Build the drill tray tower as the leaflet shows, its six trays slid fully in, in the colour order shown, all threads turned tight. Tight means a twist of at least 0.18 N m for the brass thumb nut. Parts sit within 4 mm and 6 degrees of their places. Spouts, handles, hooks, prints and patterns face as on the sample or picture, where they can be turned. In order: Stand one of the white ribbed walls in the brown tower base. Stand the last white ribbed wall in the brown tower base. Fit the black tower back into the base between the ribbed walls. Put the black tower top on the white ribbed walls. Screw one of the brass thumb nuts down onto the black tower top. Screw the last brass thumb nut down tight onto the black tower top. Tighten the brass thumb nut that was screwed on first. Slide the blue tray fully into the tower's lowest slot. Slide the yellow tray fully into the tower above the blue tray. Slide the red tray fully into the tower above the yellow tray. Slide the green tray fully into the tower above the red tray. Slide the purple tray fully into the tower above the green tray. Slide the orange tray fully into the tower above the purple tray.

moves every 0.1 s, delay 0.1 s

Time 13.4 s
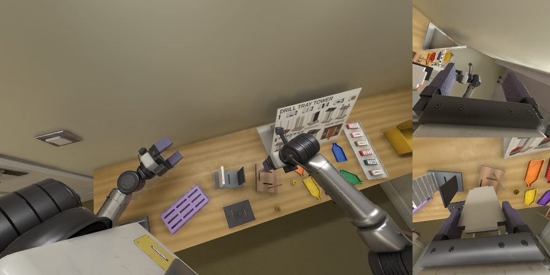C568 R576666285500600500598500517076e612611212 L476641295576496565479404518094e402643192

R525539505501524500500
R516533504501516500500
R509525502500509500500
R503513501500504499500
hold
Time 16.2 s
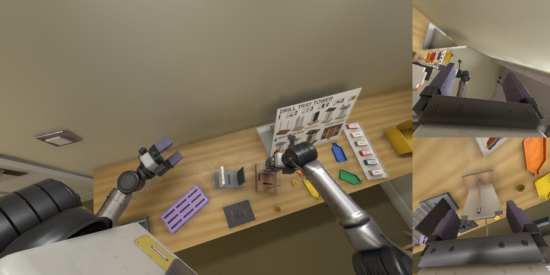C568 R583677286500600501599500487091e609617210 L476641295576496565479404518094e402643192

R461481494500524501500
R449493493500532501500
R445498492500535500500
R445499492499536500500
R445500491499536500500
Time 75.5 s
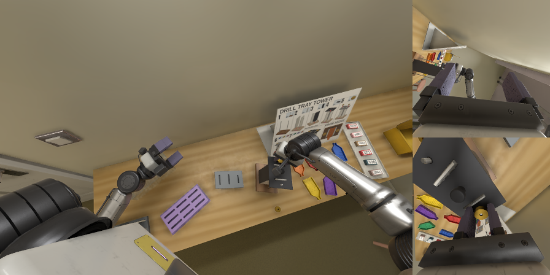C568 R585675292500600500429500571026e612595223 L476641295576496565479404518094e402643192

R500500500500554500500
R500500500500553500500e500503499
R500500500500553500500
R500500500500554500500
R500500500500554500500
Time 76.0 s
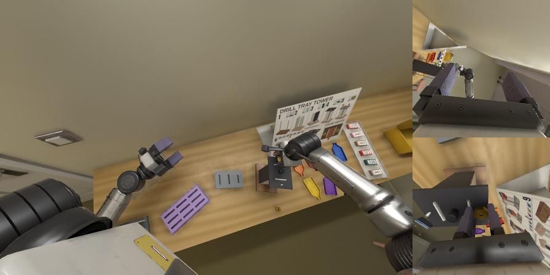C568 R585675292500600500517500598026e612597222 L476641295576496565479404518094e402643192

R500500500500554500500
R500500500500554500500
R500500500500554500500
R500500500500554500500
R500500500500554500500
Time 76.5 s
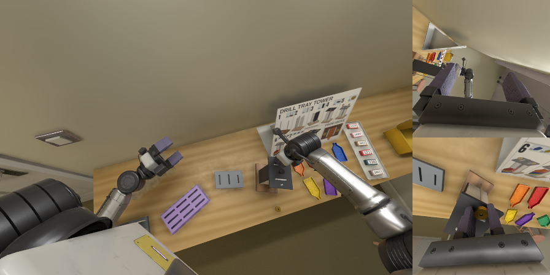C568 R585675292500600500591500542026e612601220 L476641295576496565479404518094e402643192

R500500500500553500500e499504498
R500500500500553500500
R500500500500550500500
R500500500500533500500
hold
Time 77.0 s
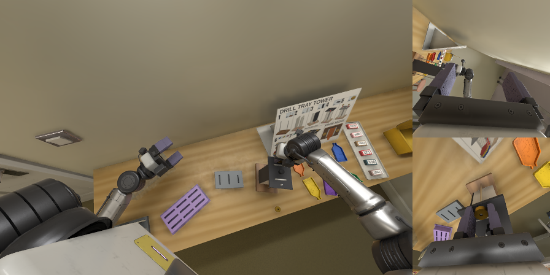C568 R585676292500600500591500460026e611604219 L476642295576496565479404518094e402643192

hold
hold
R500500500500500500512
hold
hold
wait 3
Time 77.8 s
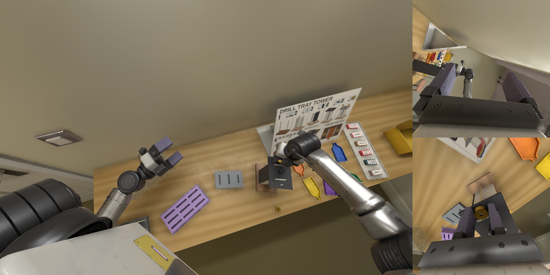C568 R585676292500600500591500458037e611604219 L476642295576496565479404518094e402643192

R500494499500498500508
R501484497500495500500
R502479489501486500500
R504484478500472500500
R504492469499461500500
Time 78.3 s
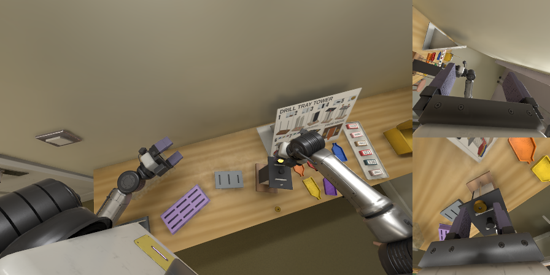C568 R585670289500600501596500471046e615600215 L476642295576496565479404518094e402643192

R504495467500458500500
R504497467500458500500
R504500467500457500500
R504502468500457500500e511489477
R505504467499457500500
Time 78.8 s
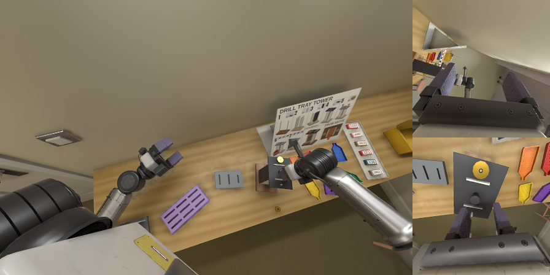C568 R587668272500600501589499545046e622595202 L476642295576496565479404518094e402643192

R505505467499457500500
R504506467499457501500
R504509467500457501500
R504512467500458500500
R504520469500460500500e503498482
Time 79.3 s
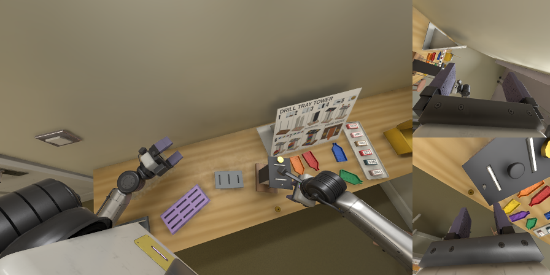C568 R590671255500600500532500595046e626592188 L476641295576496565479404518094e402643192

R503531473500464500500
R503542479500472500500
R501551486500482500500
R501554492500488500500
R501554493500491500500
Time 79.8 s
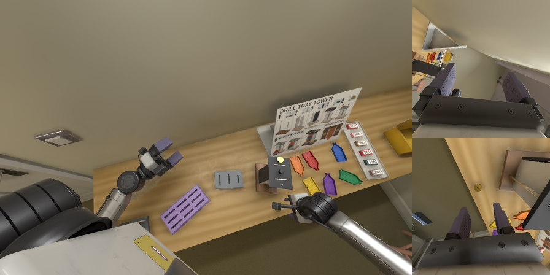C568 R591691244500600500482500598046e624599187 L476641295575496565479404518094e402643192

R501547494500493500500e490522512
R500536496500495500500
R501521498
R500509498500499500500
hold
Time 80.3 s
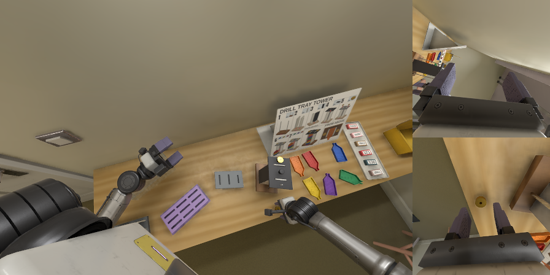C568 R592710241500600500473500596046e621607190 L476642295575496565479404518094e402643192

R500500501
hold
hold
R500508500
R500517500
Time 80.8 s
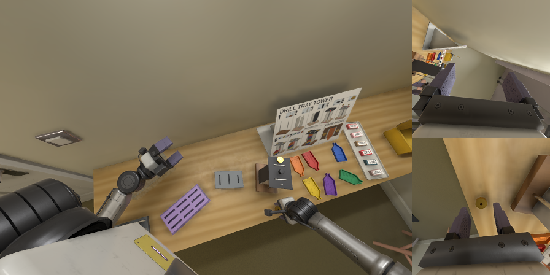C568 R592711242500600500472500596046e620608191 L476642295576496565479404518094e402643192

R499521500
R500517501500500499460
R501511500500500499460
R500505500500500500460
R500502500500500500460
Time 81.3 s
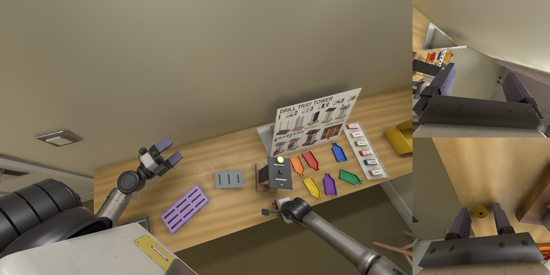C568 R592719242500600500472500596037e618613193 L476642295576496565479404518094e402643192

R500501500500500500467
R500500500
hold
hold
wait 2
R500488500500499500500
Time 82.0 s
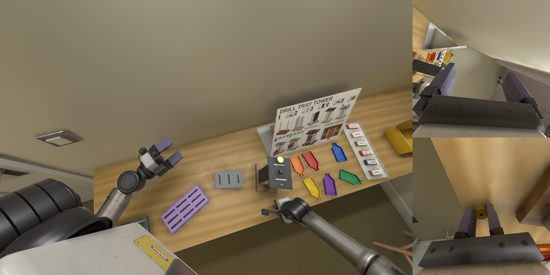C568 R592719242500600500472500596024e618613193 L476642295576496565479404518094e402643192

R500475500
R500461502500497500500
R499452503500495500500
R498447505500491500500e514467493
R498447506500487500500e512466496
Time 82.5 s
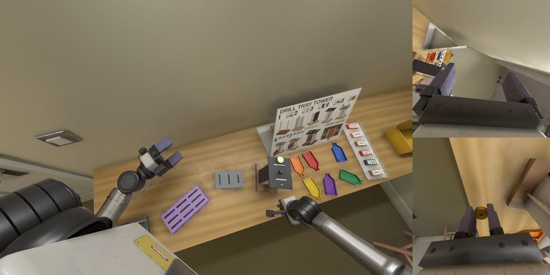C568 R591699243500600500465500594024e624601188 L476642295576496565479404518094e402643192

R496448511500478500500
R494451515499470500500
R494458518499464500500
R493465519500461501500
R493474519500459501500
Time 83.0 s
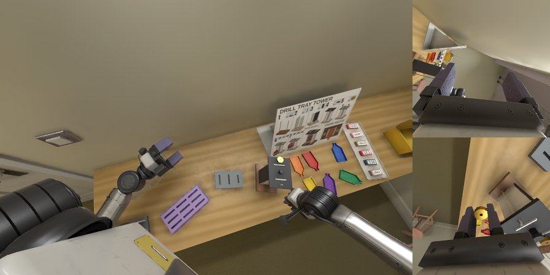C568 R588675250500600500422500562024e627586192 L476642295576496565479404518094e402643192

R492482520500459500500
R492489520500459499500e496488524
R492494520500459500500e494488527
R493498520500459500500
R493501520500459500500
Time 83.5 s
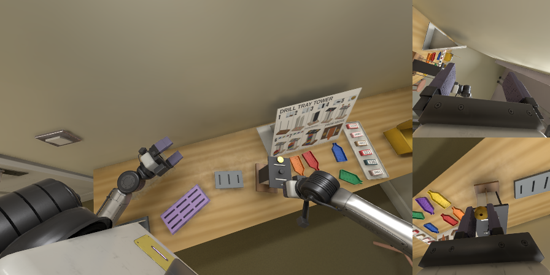C568 R584669261500600500400500493024e624579204 L476641295575496565479404518094e402643192

R494503516500464500500
R495503513500472500500
R497501507500484500500
R499500503
R500500500500499500500
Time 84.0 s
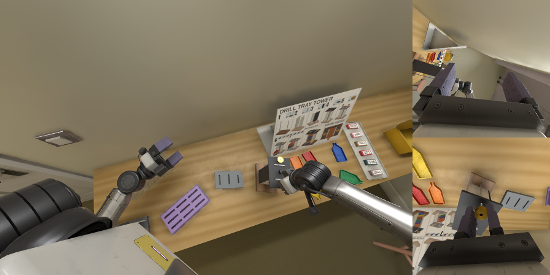C568 R582671266500600500412500453024e622579211 L476642295575496565479404518094e402643192

hold
hold
R500503500
R500507500
R500508500
R501507500
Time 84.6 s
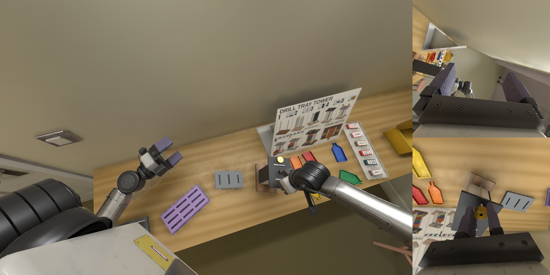C568 R582672266500600500412500453024e622580211 L476642295576496565479404518094e402643192

R501506500
R500506500
hold
R500501500
hold
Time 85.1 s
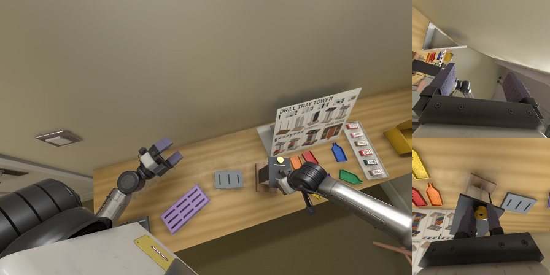C568 R582675266500600500412500453024e621582212 L476642295576496565479404518094e402643192

hold
R500501500500522500500
R500501500500543500500
R500501500500554500500e501509494
R500501500500555500500
R500501500500555500500
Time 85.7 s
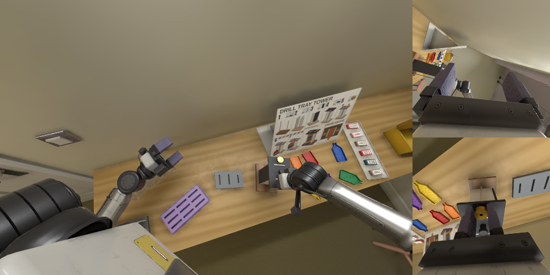C568 R582675266500600500402500520024e622585209 L476642295576496565479404518094e402643192

R500501500500555500500
R500501500500555500500
R500501500500555500500e500509495
R500501500500555500500
R500501500500555500500
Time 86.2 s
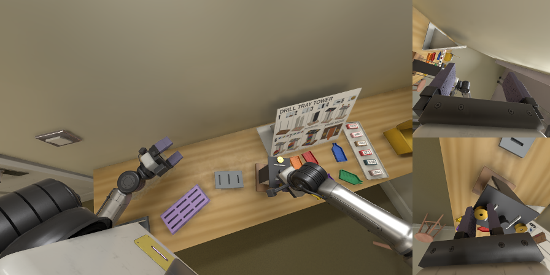C568 R582675266500600500462500592024e622590206 L476642295576496565479404518094e402643192

R500501500500555500500
R500501500500555500500
R500501500500554500500e499509496
R500501500500554500500
R500501500500555500500
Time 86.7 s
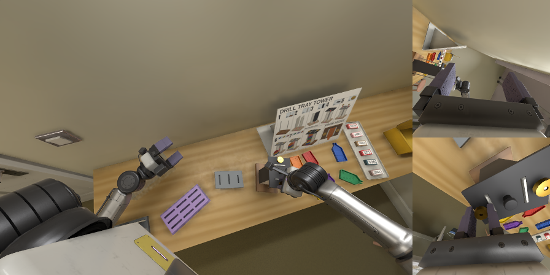C568 R582675266500600500555500584024e622595202 L476642295576496565479404518094e402643192

R500501500500555500500
R500501500500555500500e498510495
R500501500500555500500
R500501500500555500500
R500501500500555500500
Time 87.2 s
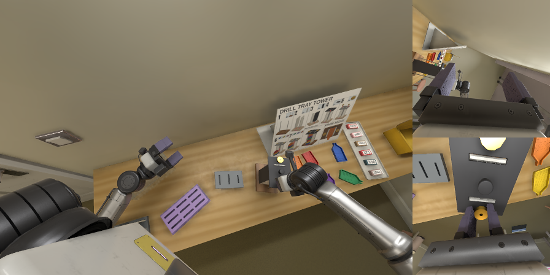C568 R582675266500600500600500500024e621601199 L476642295576496565479404518094e402643192

R500501500500555500500e498510495
R500501500500555500500
R500501500500554500500
R500501500500554500500
R500501500501555500500e497510495
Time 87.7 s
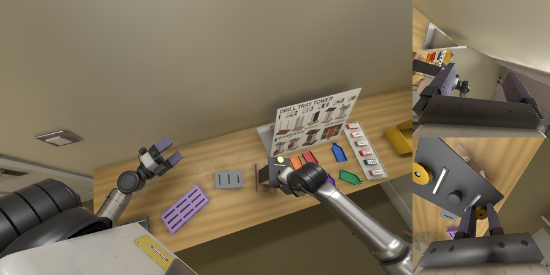C568 R582675266500600500556500417024e619607197 L476641295576496565479404518094e402643192

R500501500501555500500
R500501500500555500500
R500501500500555500500
R500501500501555500500e496511495
R500501500500552500500
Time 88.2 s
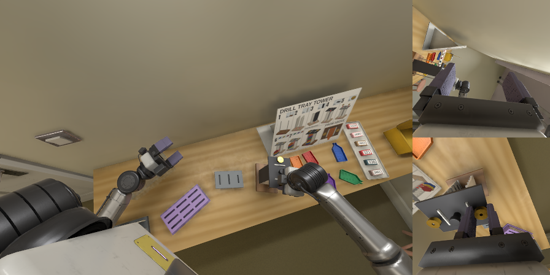C568 R582675266500600500462500408024e618613194 L476641295576496565479404518094e402643192

R500501500500540500500
R500500500500527500510
R500500500500513500500
hold
hold
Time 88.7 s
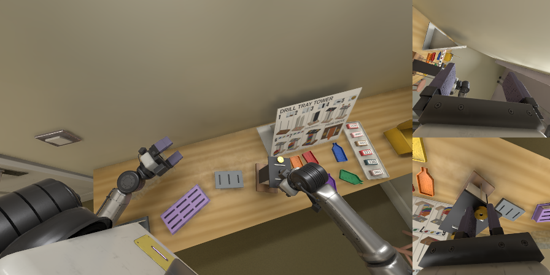C568 R582675266500600500427500432028e616615193 L476641295576496565479404518094e402643192

hold
hold
R500500500500497500500
R500499500500478500500
R500499500500457500500
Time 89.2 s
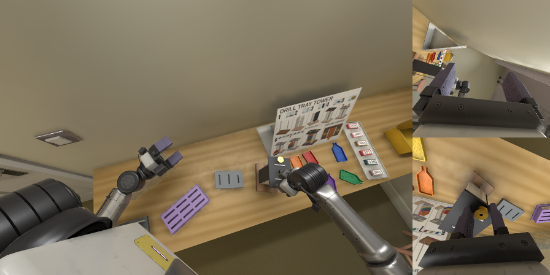C568 R582675266500600500436500424034e617615193 L476641295576496565479404518094e402643192

R500499500500446500500e506486505
R500500500500444500500
R501500500500443500500
R500500500500443500500
R500500500500444500500e504487506
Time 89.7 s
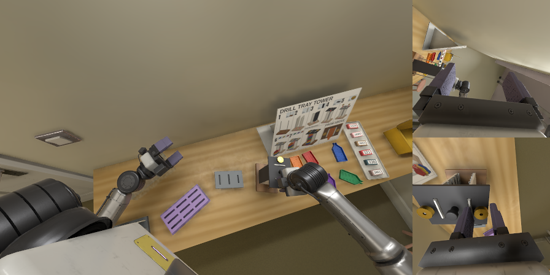C568 R582675266500600500529500404034e619609196 L476641295576496565479404518094e402643192

R500499500500444500500
R500499500500443500500
R500500500500443500500
R500500501500444500500e503488506
R500500500500444500500
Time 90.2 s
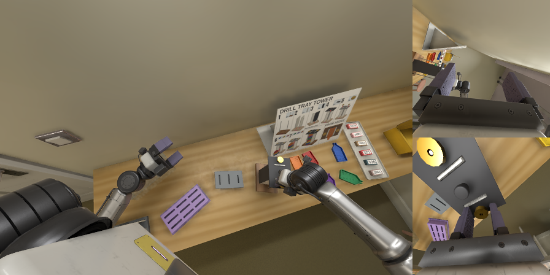C568 R582675266500600500596500474034e621603199 L476641295576496565479404518094e402643192

R500500500500443501500
R500500500500443501500
R500500500500444500500e502487507
R500500500500444500500
R500500500500443500500
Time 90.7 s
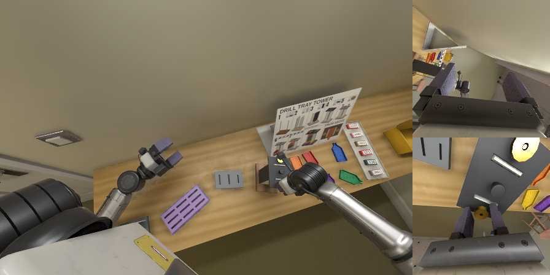C568 R582675266500600500573500568034e622597202 L476641295576496565479404518094e402643192

R500500500500443500500
R500499500500444500500
R500500500500444500500e501488507
R500500500500444500500
R500500500500444500500
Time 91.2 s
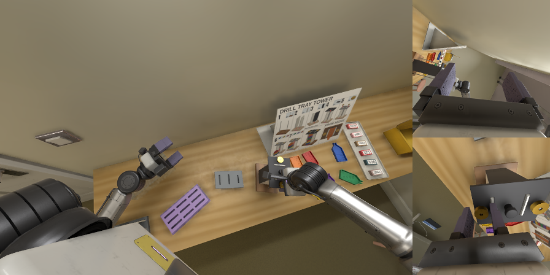C568 R582675266500600500481500598034e622591205 L476642295576496565479404518094e402643192

R500500500500444500500
R500500500500443500500e500488507
R500500500500443500500
R500499501500443500500
R500500500500444500500
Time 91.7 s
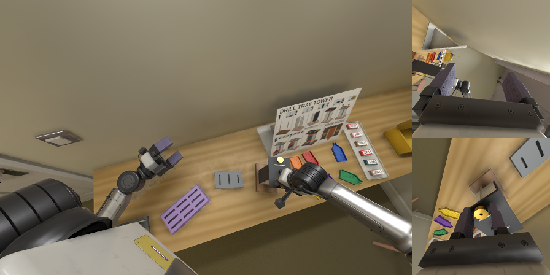C568 R582675266500600500407500536034e622586208 L476642295576496565479404518094e402643192

R500500500500444500500
R500500500500444500500e498489509
R500500500500447500500
R500500500500466500500
R500500500500486500500
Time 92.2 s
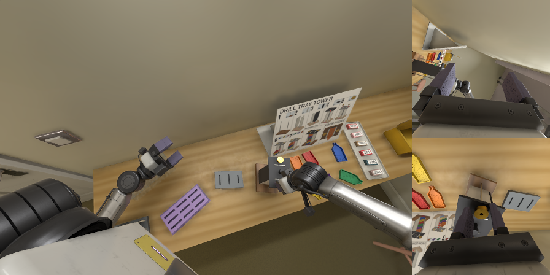C568 R582675266500600500413500450034e621581211 L476641295576496565479404518094e402643192

hold
R500500500500500500466
hold
hold
hold
hold
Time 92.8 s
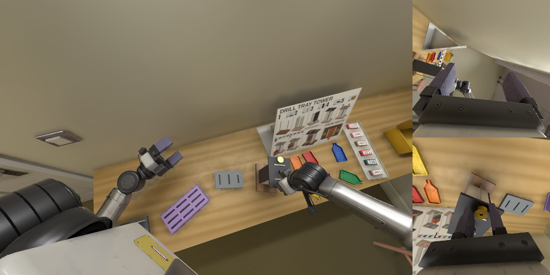C568 R582675266500600500414500448026e621581212 L476641295576496565479404518094e402643192

hold
hold
hold
R500501500500523500508
R500501500500545500500
R500501500500556500500
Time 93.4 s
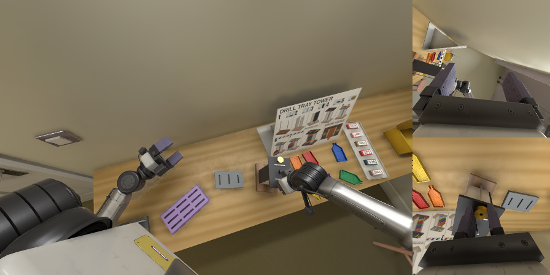C568 R582675266500600500403500476025e622583210 L476641295576496565479404518094e402643192

R500501500500557500500e501507495
R500501500500557500500
R500501500500557500500
R500501500500557500500
R500501500500556500500
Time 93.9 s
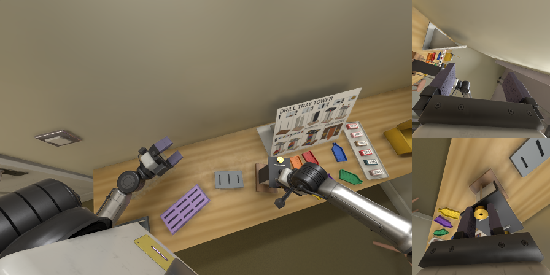C568 R582675266500600500429500570026e622588207 L476641295576496565479404518094e402643192

R500501500500556500500
R500501500500557500500e500508495
R500501500500557500500
R500501500500556500500
R500501500500556500500
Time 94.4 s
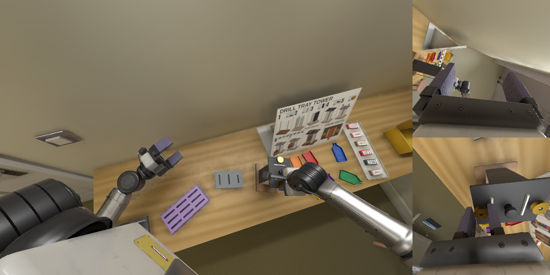C568 R582675266500600500521500598026e622593204 L476641295576496565479404518094e402643192

R500501500500556500500
R500501500500557500500
R500501500500557500500e498511495
R500501500500556500500
R500501500501556500500
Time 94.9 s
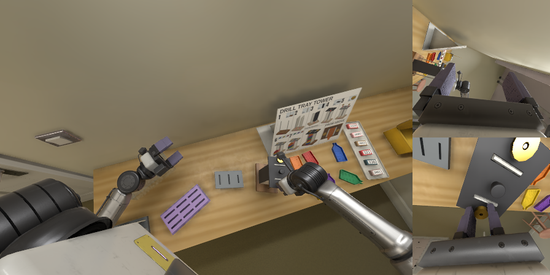C568 R582675266500600500594500534026e621599201 L476641295576496565479404518094e402643192

R500501500501557500500e498510494
R500501500500557500500
R500501500500556500500
R500501500500556500500
R500501500500557500500e497511495
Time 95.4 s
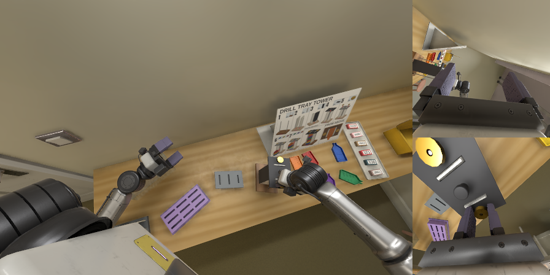C568 R582675266500600500579500438026e620605197 L476642295576496565479404518094e402643192

R500501500500557500500
R500501500500556500500
R500501500500556500500
R500501500500557500500e497510494
R500501500500557500500
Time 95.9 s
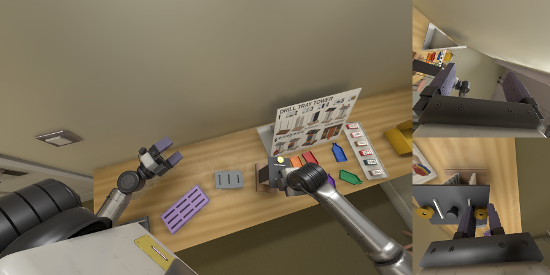C568 R582675266500600500489500401026e618611195 L476642295576496565479404518094e402643192

R500501500500556500500
R500501500500552500510
R500501500500534500509
R500501500500514500500
hold
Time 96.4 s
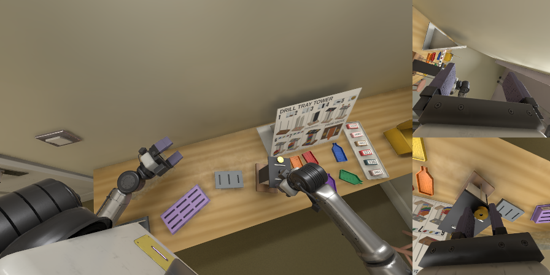C568 R582675266500600500427500432035e616616193 L476641295576496565479404518094e402643192

R500499501501496500500
R500499500500477500500
R500499500500457500500e506487505
R500499500500446500500
R501499500500445500500
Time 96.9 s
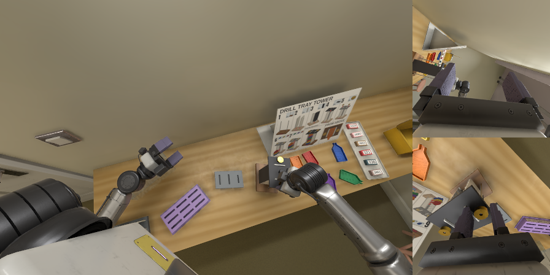C568 R582675266500600500469500405035e618612194 L476641295576496565479404518094e402643192

R500500500500444500500
R500500500500444500500
R500500500500444500500e505486505
R500500500500444500500
R500500500500444500500
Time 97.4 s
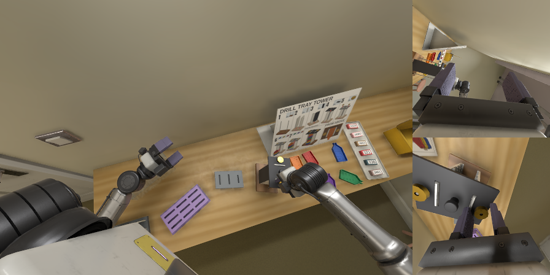C568 R582675266500600500564500423035e620606197 L476641295576496565479404518094e402643192

R500500500500444500500
R500500500500444500500
R500500500500444500500e503487507
R500500500500445500500
R500499500500444500500
